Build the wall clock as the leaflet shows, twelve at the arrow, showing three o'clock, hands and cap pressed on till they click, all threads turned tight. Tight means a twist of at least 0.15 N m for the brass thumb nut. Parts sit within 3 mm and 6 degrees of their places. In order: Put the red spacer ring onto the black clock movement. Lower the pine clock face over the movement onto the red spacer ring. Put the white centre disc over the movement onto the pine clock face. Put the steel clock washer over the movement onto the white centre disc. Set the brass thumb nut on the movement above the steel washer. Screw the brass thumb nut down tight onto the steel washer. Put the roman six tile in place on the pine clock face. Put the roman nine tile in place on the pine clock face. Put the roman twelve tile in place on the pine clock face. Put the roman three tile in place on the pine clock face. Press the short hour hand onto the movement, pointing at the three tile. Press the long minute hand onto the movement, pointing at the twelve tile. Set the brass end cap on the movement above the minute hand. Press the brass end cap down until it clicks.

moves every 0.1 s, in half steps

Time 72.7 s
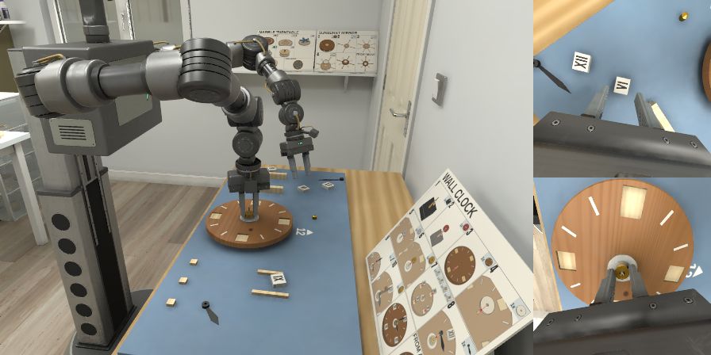C524 R491625476500600500598500520024e473520430 L535623540519594472417500445046e492525604

R499500501500620500500
R500500500500622500500
R500500500500622500500e500520489
R500500500500622500500
R500500500500624500500
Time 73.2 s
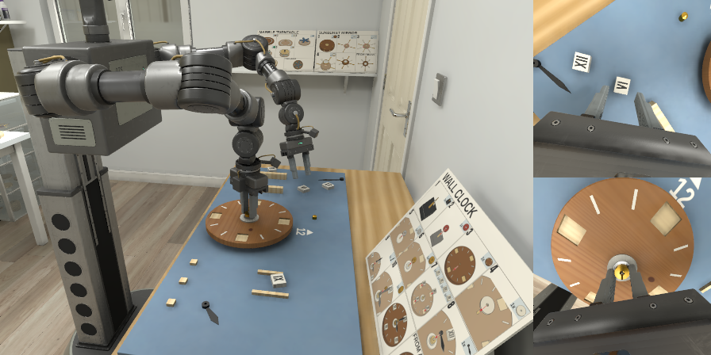C524 R491625476500600500559500420024e473525427 L535623540519594472417500445046e492525604

R500500500500622500500
R500500500500622500500
R500500500500622500500e498516493
R500500500500622500500
R500500500499622499500e501500499
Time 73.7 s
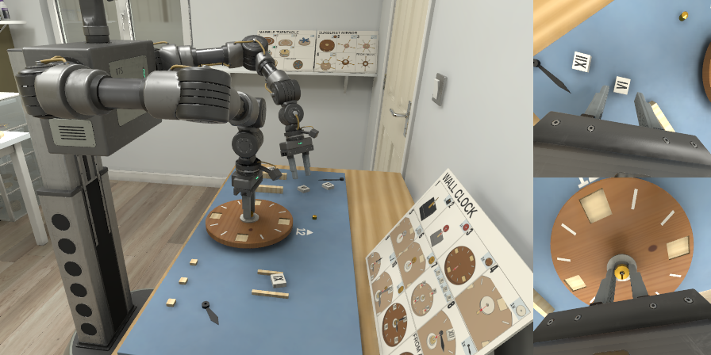C524 R491625477500600500470500404024e473531424 L534623540519594472417500445046e492526604

R500500500500622500500e501498501 Le500498497
R500500500500624500500
R500500500500622500500e500500500 Le500504500
R500500500500622500500e500498500
R500500500500622500500e500498500
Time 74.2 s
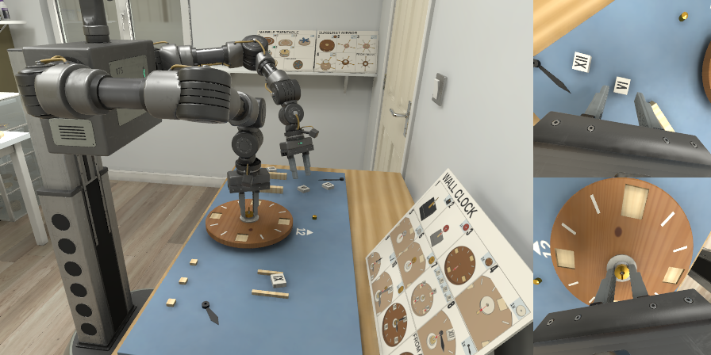C524 R491625477500600500401500487024e473531424 L535623540519594472417500445046e492525604

R500500500500622500500e500494503
R500500500500622500500
R500500500500622500500e500506497
R500500500500622500500e500500500
R500500500500622500500
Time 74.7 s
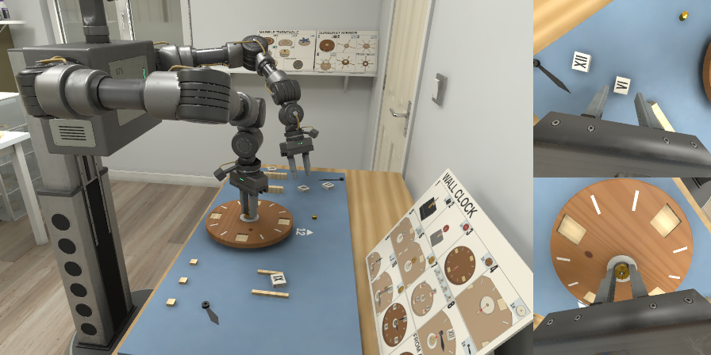C524 R491625477500600500438500578024e472531424 L534623540519594472417500445046e492526604

R500500500500614500500e500506497
R500500500500578500500
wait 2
R500500500500500500500
hold
R500500500500500500510
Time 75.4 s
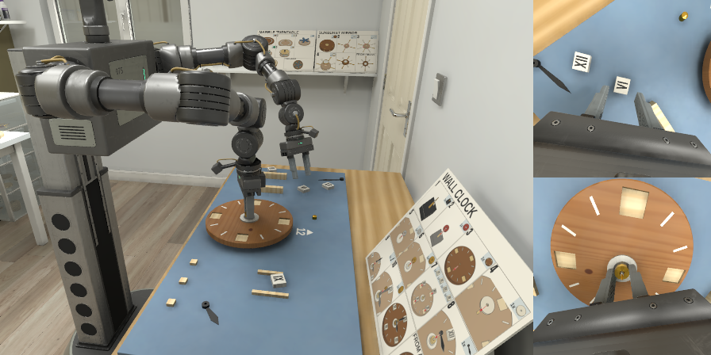C524 R491625477500600500478500598024e472532424 L535623540519594472417500445046e492526604

hold
hold
hold
R497500500500476500500
R497500500500432500500
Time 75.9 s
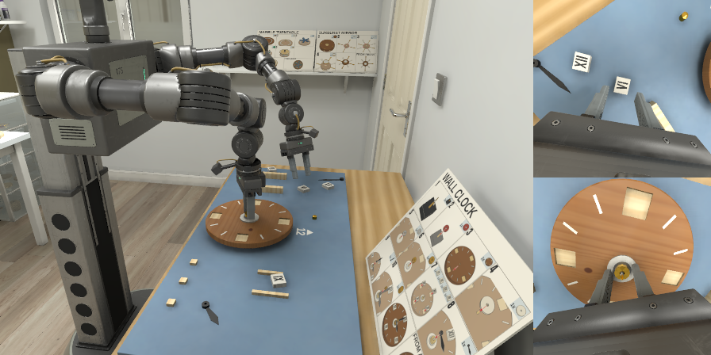C524 R491625477500600500473500596034e472532424 L535623540519594472417500445046e492526604

R500500500500396500500
R500500500500380500500e502476510
R500500500500376500500
R500498500500376500500
R500498500500378500500e502476513
